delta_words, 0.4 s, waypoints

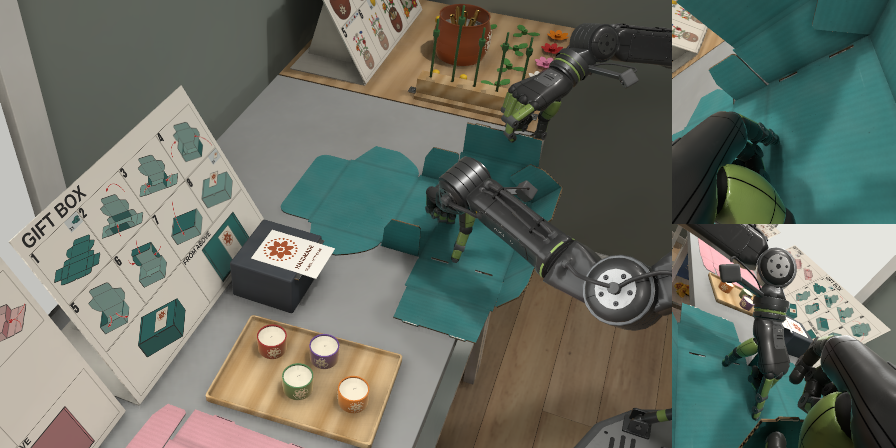R 336 804 1162, -31 92 -24, -73 -40 -55, 31, tips 16 16 107, 16 79 108, 6 43 74, -10 40 66, -22 39 60. L 223 936 1070, -1 100 1, -2 1 -100, 72, tips 12 13 121, 15 -106 124, 6 -43 74, -10 -40 66, -21 -39 59. Base. Camera 948, 1 65 76, 100 -1 0

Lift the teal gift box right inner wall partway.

R left 17 up 39 near 13 tipaway 3 ccw 1 tipright 4 open 12t500490513i499507514m500500500r500500500l500500500 L up 5 near 3 tipnear 2 ccw 1 close 10t502491504i500509502m500500500r500499499l500500500 B500500500
